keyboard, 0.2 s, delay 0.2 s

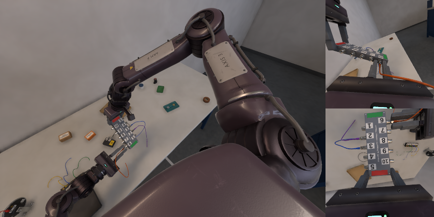R -245 533 357, -39 92 4, -57 -21 -80, 60. L -201 619 231, 56 21 80, 67 47 -58, 14. Camera 846, 0 78 63, 100 0 0

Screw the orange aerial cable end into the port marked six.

R> x10 L> x14
